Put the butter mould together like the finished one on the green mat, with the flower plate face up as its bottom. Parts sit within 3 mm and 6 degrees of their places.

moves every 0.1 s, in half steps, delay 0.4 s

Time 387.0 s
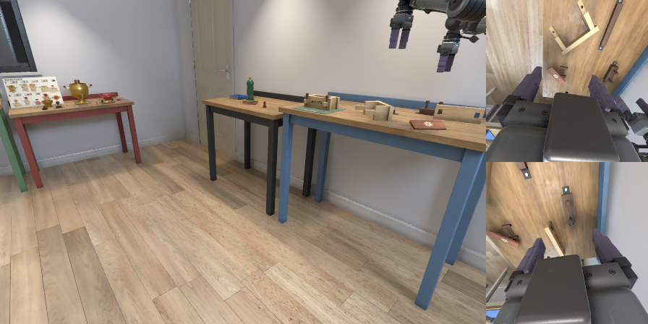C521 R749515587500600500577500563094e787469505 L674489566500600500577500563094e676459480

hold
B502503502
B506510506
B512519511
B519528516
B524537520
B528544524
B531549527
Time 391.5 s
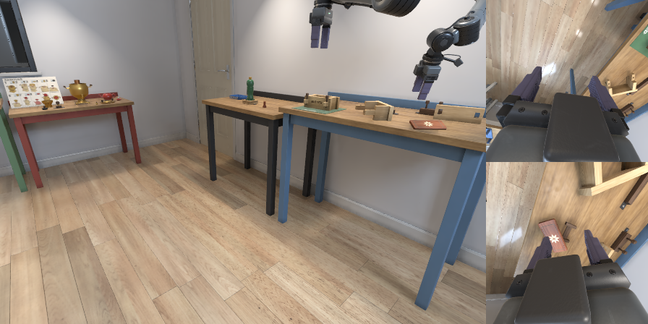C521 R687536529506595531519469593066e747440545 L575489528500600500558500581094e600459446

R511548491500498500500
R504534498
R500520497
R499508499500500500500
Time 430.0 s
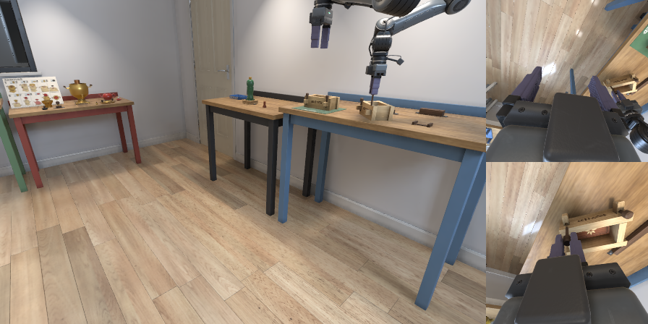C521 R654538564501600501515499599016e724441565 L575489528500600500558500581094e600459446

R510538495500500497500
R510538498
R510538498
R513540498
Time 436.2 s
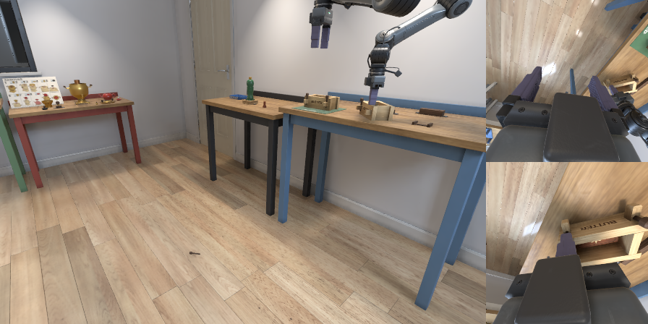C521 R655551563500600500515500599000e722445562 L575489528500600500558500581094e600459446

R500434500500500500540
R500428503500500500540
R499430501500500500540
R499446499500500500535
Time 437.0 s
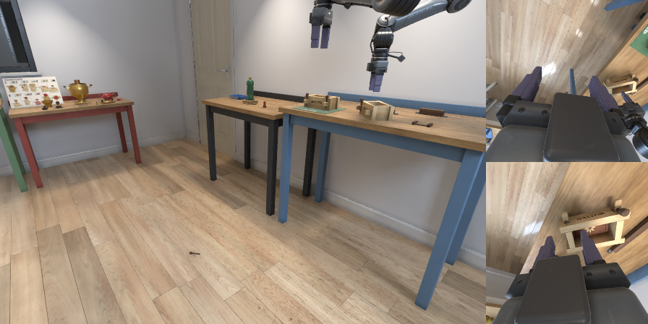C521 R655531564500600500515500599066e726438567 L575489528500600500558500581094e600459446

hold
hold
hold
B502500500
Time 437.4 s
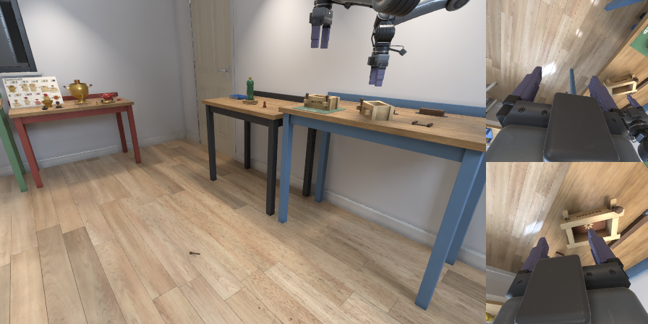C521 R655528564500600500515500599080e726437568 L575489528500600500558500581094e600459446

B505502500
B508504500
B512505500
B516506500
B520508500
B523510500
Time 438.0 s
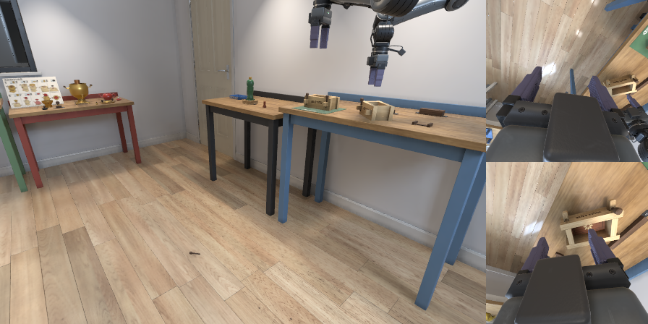C521 R653528564500600500515500599080e725437568 L574489529500600500558500581094e599459446

B527511500
B530512500
B533514500
B536515500
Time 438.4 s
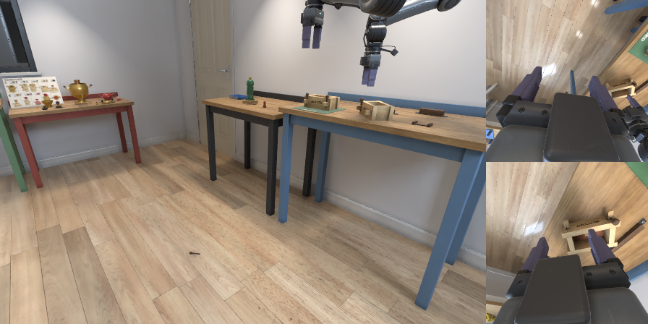C521 R644528566500600500515500599080e715437570 L564489531500600500558500581094e589459448

B539516500
B542517500
B544518500
B547519500
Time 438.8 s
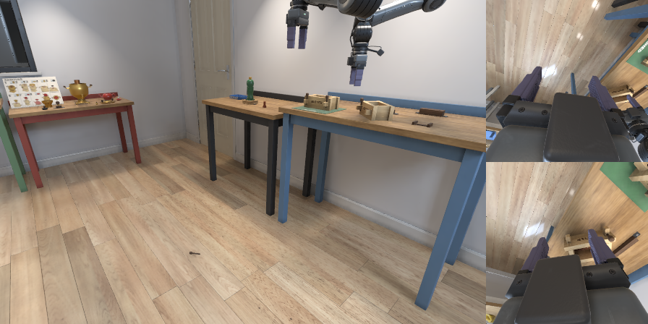C521 R631528569500600500515500599080e704437573 L551489534500600500558500581094e578459451

B550521500
B552522500
B555523500
B557523500
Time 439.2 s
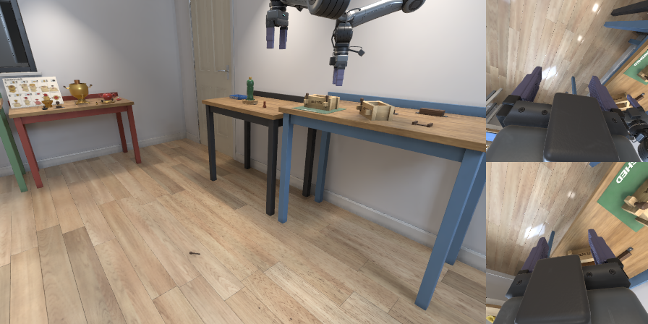C521 R608528575500600500515500599080e679437579 L529489539500600500558500581094e553459457

B558524500
B560525500
B562526499
B564526500
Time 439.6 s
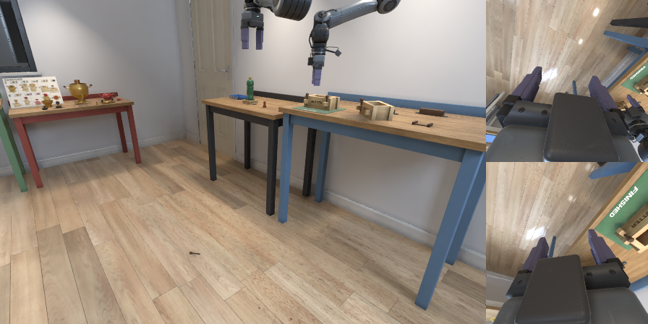C521 R586528580500600500515500599080e660437583 L506489545500600500558500581094e534459461

B565526500
B566527500
B567528500
B567528500
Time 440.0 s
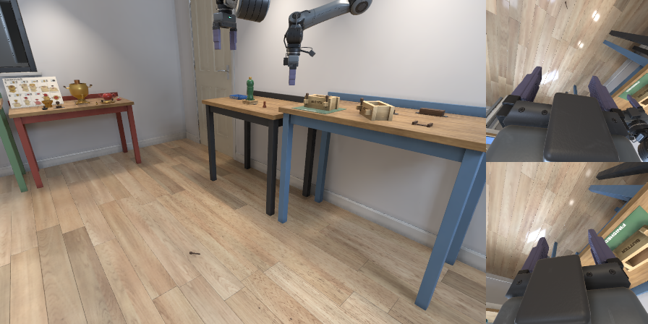C521 R553528588500600500515500599080e624437592 L474489552500600500558500581094e498459470

B568528500
B569528500
B569528500
B568528500
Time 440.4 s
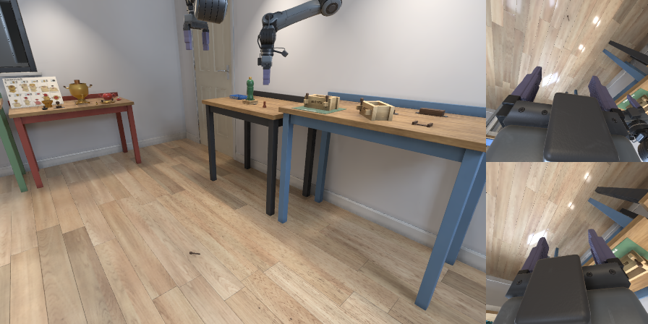C521 R526528594500600500515500599080e601437597 L446489559500600500558500581094e475459476

B568528500
B568528500
B568528500
B567528500
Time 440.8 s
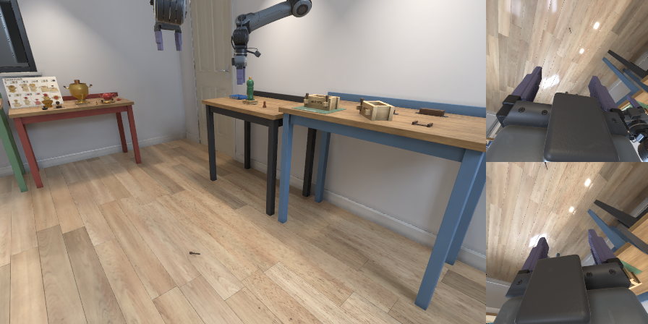C521 R493528602500600500515500599080e568437605 L414489567500600500558500581094e442459483

B565527499
B564526499
B563526500
B561525500
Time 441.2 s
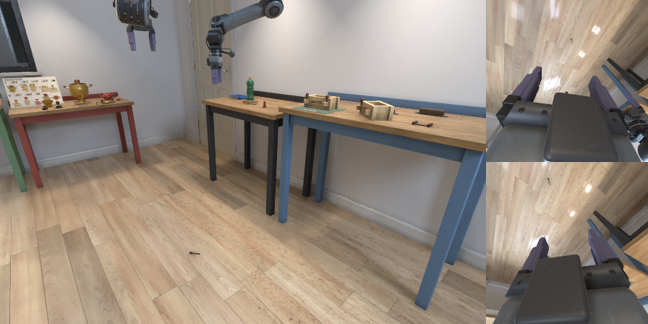C521 R457528610500600500515500599080e528437615 L378489575500600500558500581094e402459493

B559525500
B558524500
B557523500
B554522500
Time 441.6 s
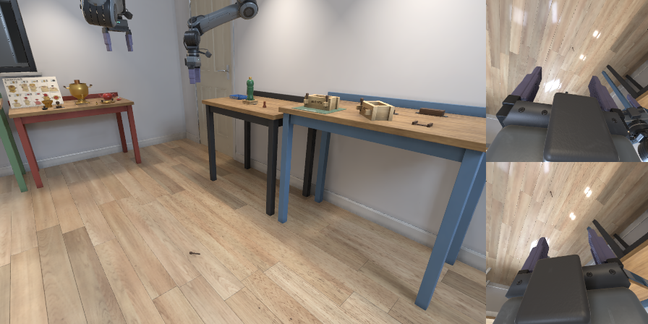C521 R431528617500600500515500599080e506437620 L352489581500600500558500581094e380459498

B551521500
B549520500
B546519500
B544518500
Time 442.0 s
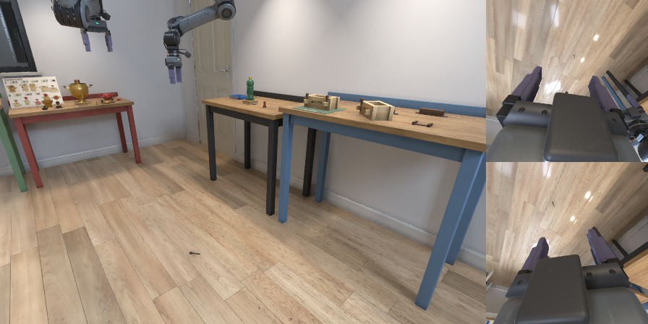C521 R404528623500600500515500599080e479437626 L325489588500600500559500581094e353459505

B541517500
B538516500
B534515500
B531513500
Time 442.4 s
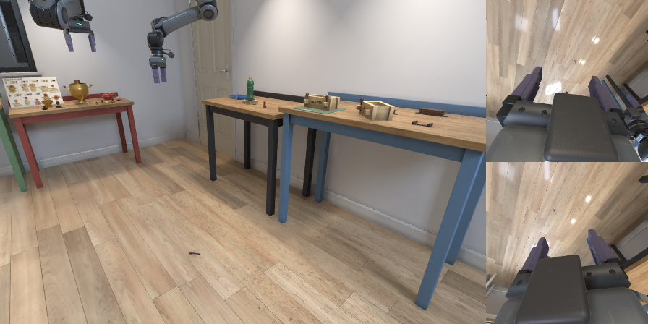C521 R382528629500600500515500599080e455437632 L302489593500600500559500581094e329459510

B528511500
B525510500
B522509500
B519508500
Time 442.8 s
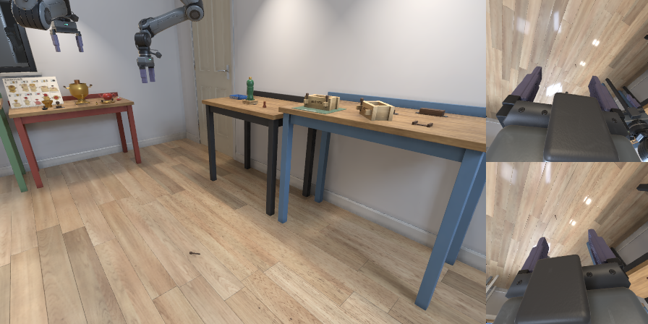C521 R364528632500600500515500599080e437437636 L285489597500600500559500581094e311459514

B514506500
B507505500
B502505500
hold
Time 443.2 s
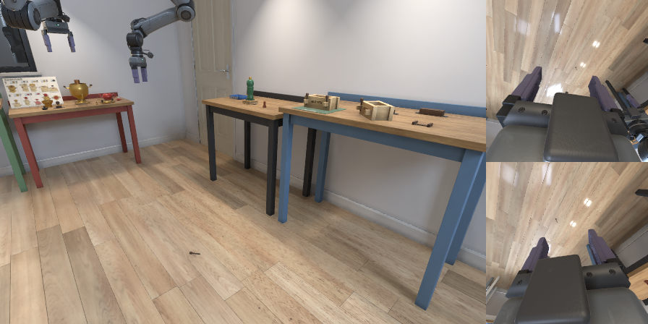C521 R352528636500600500515500599080e423437640 L273489600500600500559500581094e297459518

hold
hold
hold
hold
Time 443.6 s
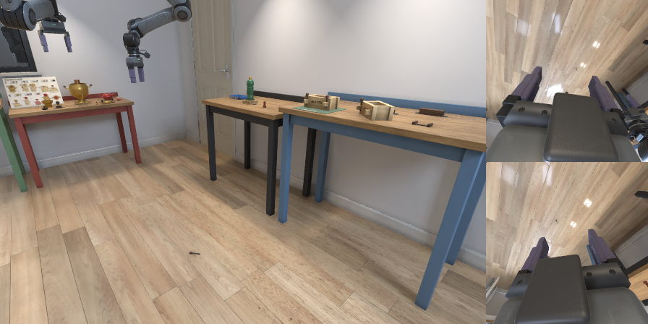C521 R349528635500600500515500599080e420437639 L270489600500600500559500581094e294459517

R500502500 L500502500
R500506500e500506500 L500506500e500506500
R500514500e500514500 L500514500e500514500
R500520500e500520500 L500520500e500522500
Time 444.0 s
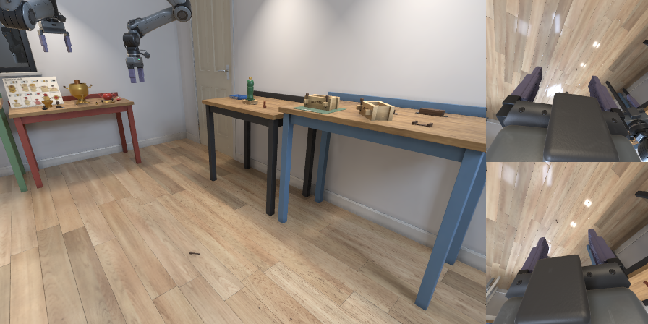C521 R350528635500600500515500599080e420437639 L270489600500600500559500581094e295459517

R500526500e500526500 L500526500e500528500
R500532500e500534500 L500532500e500534500
R500538500e500538500 L500538500e500538500
R500544500e500542500 L500544500e500540500
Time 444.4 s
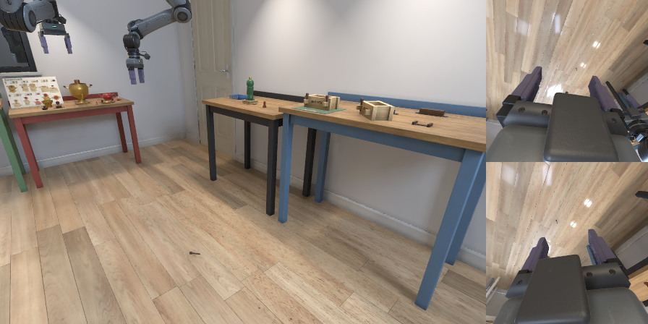C521 R350531635500600500515500599080e420438639 L270491600500600500559500581094e295460517

R500550500e500544497 L500550500e501542499
R500550500e500544497 L500550500e503542497
R499542499e500540500 L500542500e501540499
R500536500e500538500 L500536500e500540500
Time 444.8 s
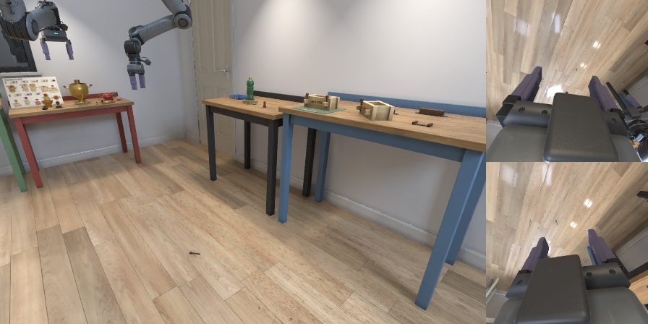C521 R350539635500600500515500599080e420446639 L270499600500600500558500581094e295468517

R500538500e500540500 L500538500e500540500
R500540500e500540500 L500540500e500540500
R500540500e500540500 L500540500e500540500
R500538500e500540500 L500538500e500540500
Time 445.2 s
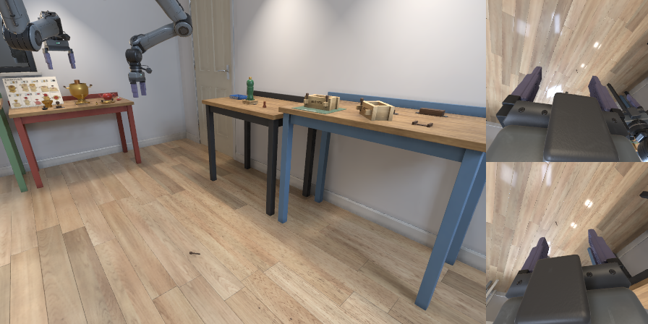C521 R350549635500600500515500599080e420455639 L270509600500600500559500581094e295477517

R500540500e500540500 L500540500e500540500
R500540500e500540500 L500540500e500540500
R500540500e500540500 L500542500e500540500
R500540500e500540500 L500540500e500540500
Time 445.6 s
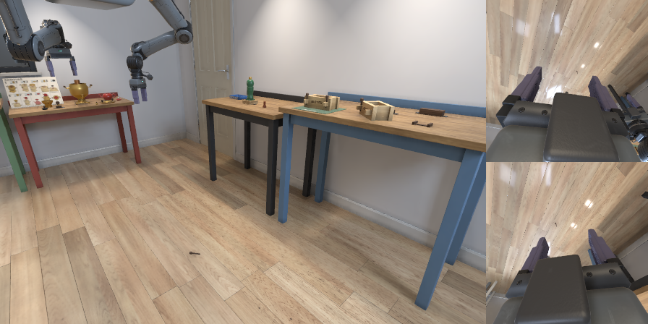C521 R350558635500600500515500599080e420464639 L270518600500600500559500581094e295486517

R500538500e500540500 L500538500e500540500
R500538500e500538500 L500536500e500540500
R500538500e500538500 L500538500e500540500
R500542500e500540500 L500542500e500540500
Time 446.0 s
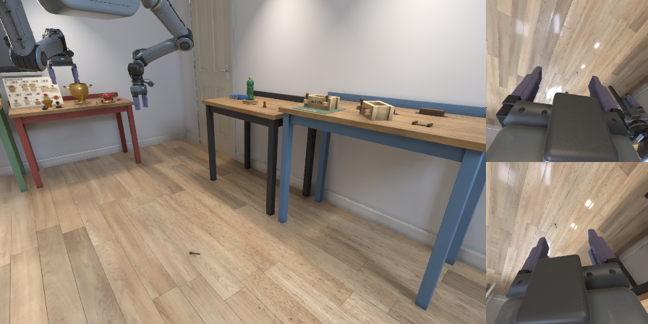C521 R350568635500600500515500599080e420475639 L270529600500600500559500581094e295497517

R500540500e500540500 L500542500e500540500
R500538500e500540500 L500538500e500540500
R500538500e500540500 L500538500e499540501
R500540500e500540500 L500540500e500540500
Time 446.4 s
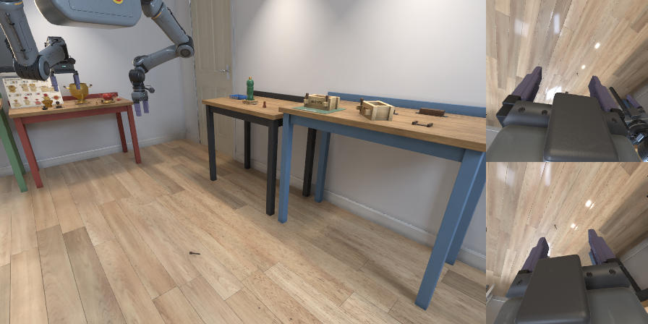C521 R350577635500600500515500599080e420484639 L270537600500600500559500581094e295506517

R500540500e500540500 L500540500e500540500
R500542500e500540500 L500542500e500540500
R500540500e500540500 L500538500e500540500
R500540500e500540500 L500538500e500540500
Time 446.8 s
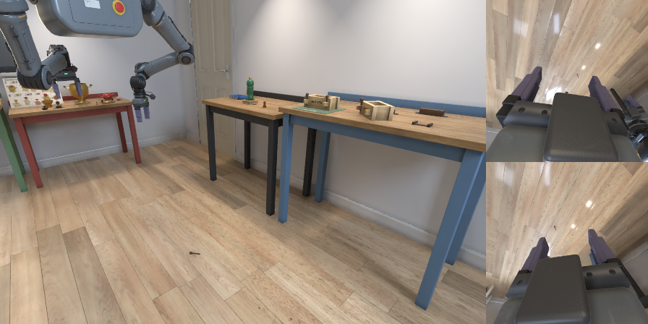C521 R350585635500600500515500599080e420491639 L270545600500600500558500581094e295513517

R500540500e500540500 L500540500e500540500
R500540500e500540500 L500542500e500540500
R500538500e500540500 L500540500e500540500
R500540500e500540500 L500540500e500540500
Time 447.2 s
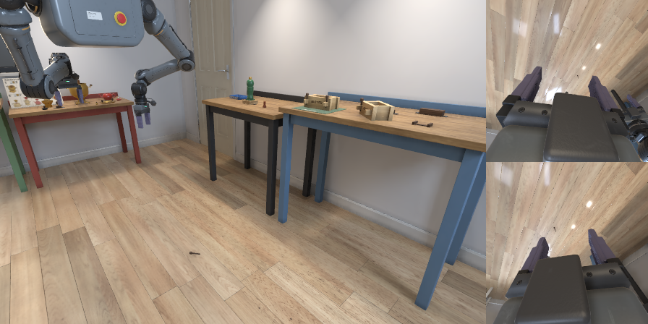C521 R350595635500600500515500599080e420502639 L270555600500600500559500581094e295524517

R500540500e500540500 L500540500e500540500
R500540500e500540500 L500540500e500540500
R500540500e500540500 L500540500e500540500
R500538500e500540500 L500538500e500540500
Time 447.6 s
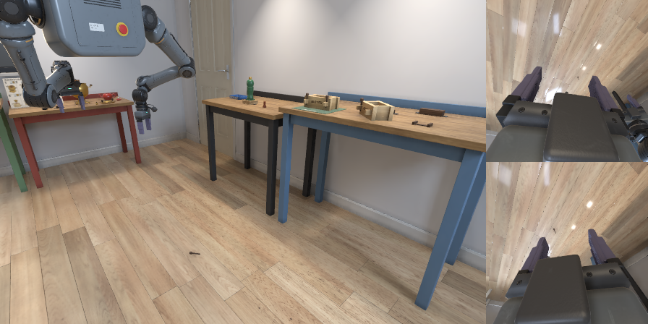C521 R350603635500600500515500599080e420509639 L270563600500600500559500581094e295531517

R500538500e500540500 L500538500e500540500
R500536500e499538501 L500536500e499540501
R500532500e500538503 L500532500e496540502
R500526500e500532503 L500526500e496536502
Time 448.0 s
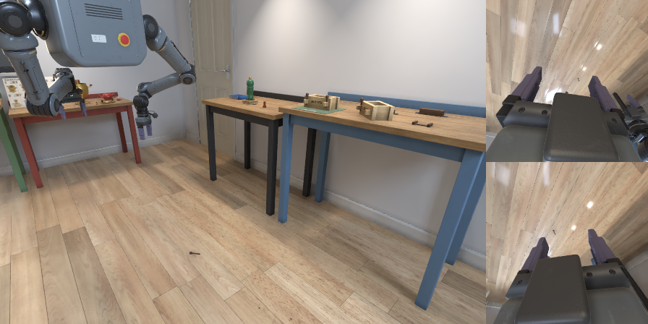C521 R350612635500600500515500599080e420518639 L270572600500600500559500581094e295539517

R500520500e500522503 L500520500e499524501
R500512500e500512500 L500512500e500512500
R500506500
hold
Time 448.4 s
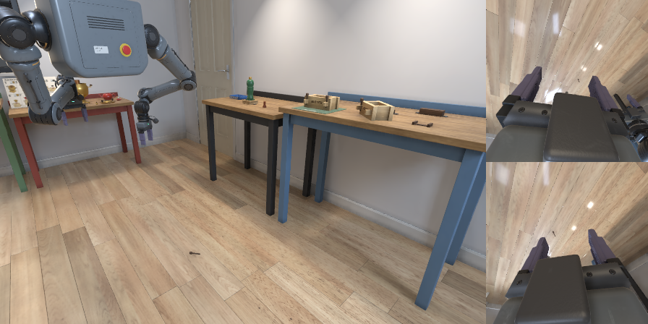C521 R350619635500600500515500599080e420527639 L270580600500600500558500581094e295548517

L500502500
hold
hold
hold
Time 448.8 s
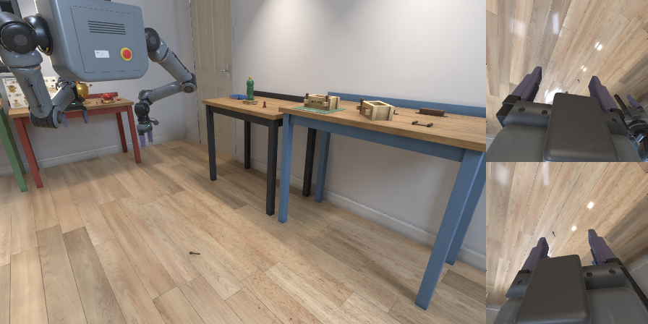C521 R350621635500600500515500599080e420530639 L270582600500600500559500581094e294552518

R500504500 L500504500
R500510500e500510500 L500510500e500510500
R500516500e500518500 L500518500e500518500
R500522500e500524500 L500522500e499524501
R500530500e500528500 L500528500e500530500
R500536500e500536500 L500536500e500536500
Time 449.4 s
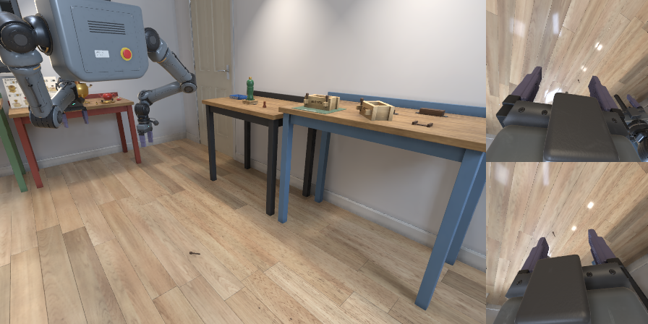C521 R350622635500600500515500599080e420531639 L270583600500600500559500581094e295553517

R500540500e500540500 L500542500e500540500
R500548500e499542499 L500548500e501542499
R500550500e500544497 L500550500e504542498
R500546500e500542497 L500546500e501542499
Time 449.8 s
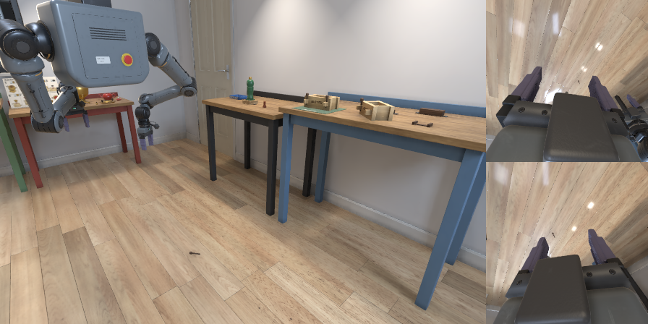C521 R350629635500600500515500599080e420537639 L270589600500600500558500581094e295559517

R500540500e500540500 L500540500e500540500
R500538500e500538500 L500538500e500540500
R499538501e500540500 L500538500e500540500
R500540500e500540500 L500540500e500540500
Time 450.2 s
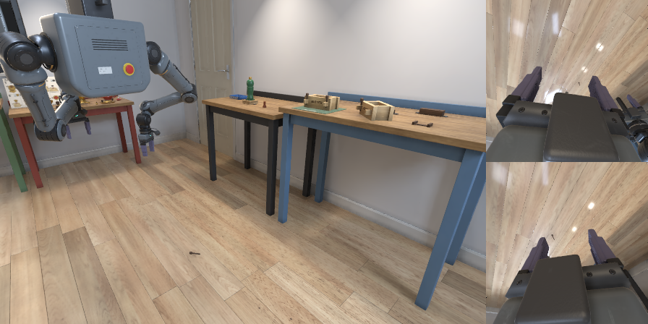C521 R350638635500600500515500599080e420545639 L270599600500600500559500581094e295566517

R500542500e500540500 L500542500e500540500
R500540500e500540500 L500540500e500540500
R500540500e500540500 L500540500e500540500
R500540500e500540500 L500538500e500540500
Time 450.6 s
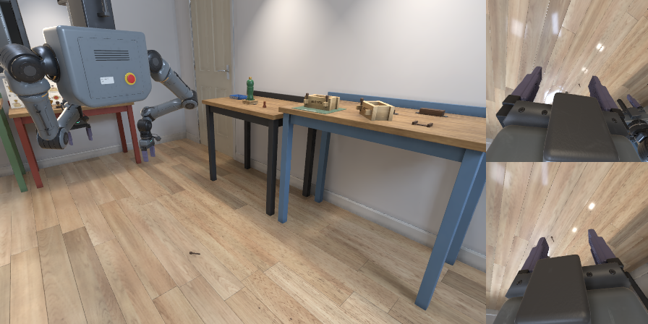C521 R350648635500600500515500599080e420556639 L270609600500600500559500581094e295577517

R500538500e500540500 L500538500e500540500
R500540500e500540500 L500542500e500540500
R500540500e500540500 L500542500e500540500
R500540500e500540500 L500540500e500540500
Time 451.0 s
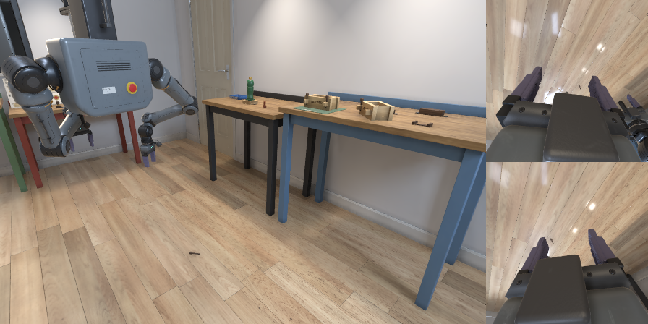C521 R350656635500600500515500599080e420562639 L270617600500600500558500581094e295584517

R500538500e500540500 L500536500e500540500
R500542500e500540500 L500540500e500540500
R500542500e500540500 L500542500e500540500
R500538500e500540500 L500540500e500540500
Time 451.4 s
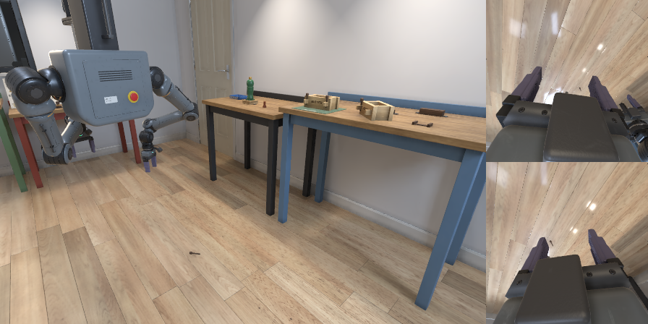C521 R350665635500600500515500599080e420571639 L270626600500600500558500581094e295593517

R500536500e500540500 L500538500e500540500
R500540500e500540500 L500540500e500540500
R500540500e500540500 L500540500e500540500
R500540500e500540500 L500540500e500540500
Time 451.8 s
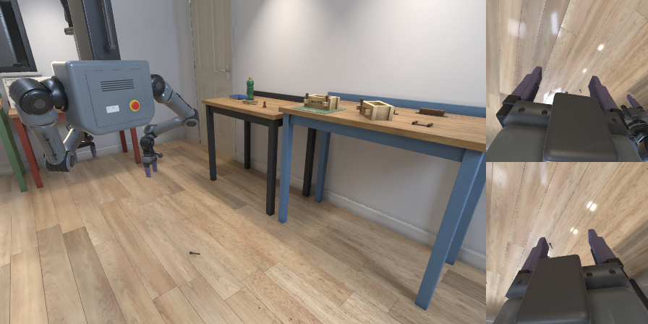C521 R350674635500600500515500599080e420580639 L270635600500600500558500581094e295602517

R500540500e500540500 L500538500e500540500
R500540500e500540500 L500538500e500540500
R500540500e500540500 L500540500e500540500
R500540500e500540500 L500540500e500540500
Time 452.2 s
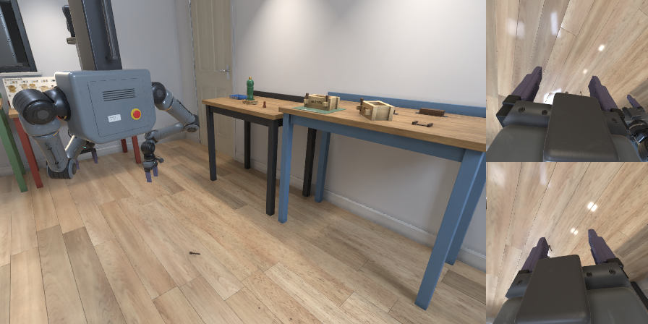C521 R350683635500600500515500599080e420589639 L270644600500600500559500581094e295611517

R500540500e500540500 L500542500e500540500
R500538500e499540501 L500540500e500540500
R500542500e500540500 L500542500e500540500
R500540500e500540500 L500540500e500540500
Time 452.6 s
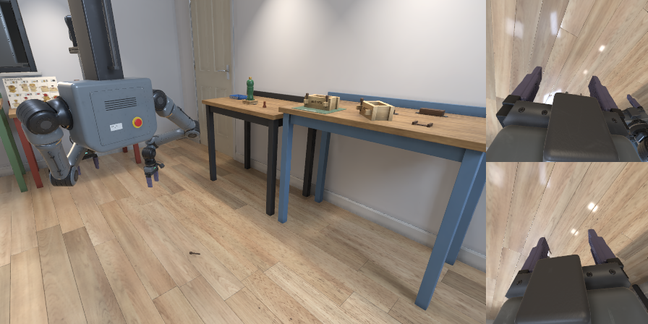C521 R350692635500600500515500599080e420598639 L270652600500600500559500581094e295620517

R500538500e500540500 L500538500e500540500
R500538500e500540500 L500538500e500540500
R500538500e500540500 L501538501e500540500
R500536500e500538503 L500536500e497540500
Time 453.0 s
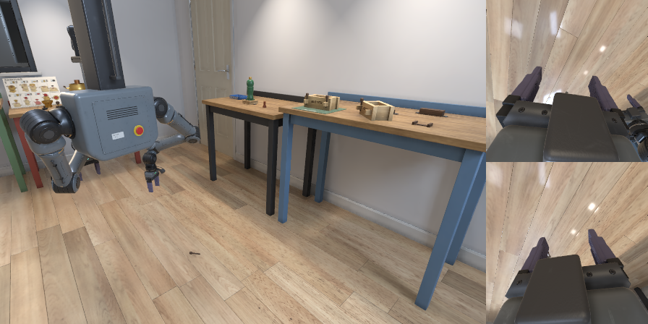C521 R350702635500600500515500599080e420610639 L270663600500600500558500581094e295631517

R500530500e499536504 L500530500e496540502
R500522500e500528503 L500522500e497530500
R500516500e500516500 L500514500e499516501
Re500508500 L500508500e500506500
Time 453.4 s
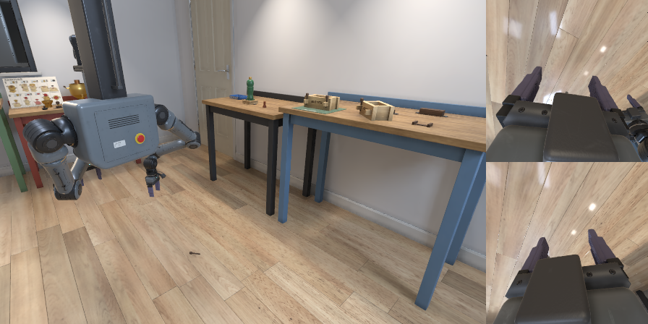C521 R350710635500600500515500599080e420616639 L270670600500600500559500581094e295638517

R500504500
hold
hold
R511508491500500497460
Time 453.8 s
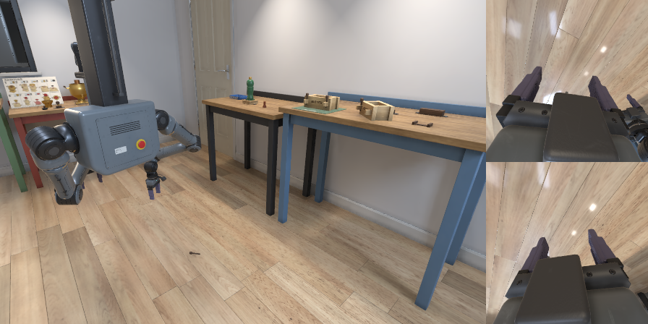C521 R350714635500600500515500599080e421622639 L270674600500600500558500581094e294644518

R524516479498500493460
R546530458498500487460
R567542442498500485463
R579548428496498480500
R587552422496498478500
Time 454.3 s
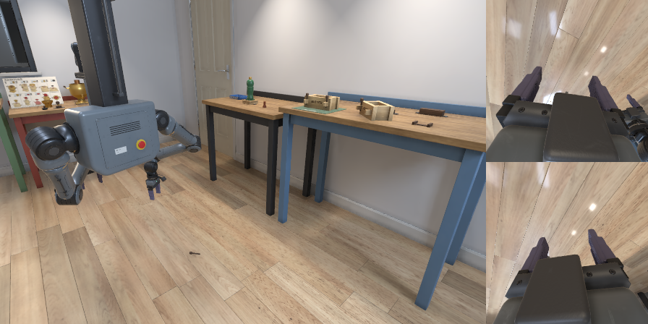C521 R350715634501600500515500599080e421623639 L270674600500600500559500581094e294645517

R588554421497500476500
R588554421497500476500
R588552424496498478500
R588552424496498478500
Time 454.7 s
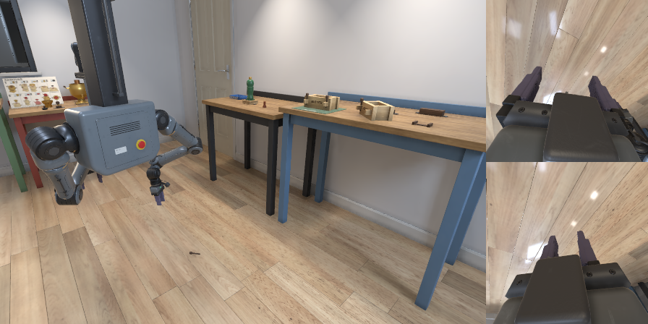C521 R364723623513599498515500599038e423625635 L270674600500600500558500581094e294645517

R587552422497500476500
R584552425498500479500
R577552430496498480500
R573552437498498482500
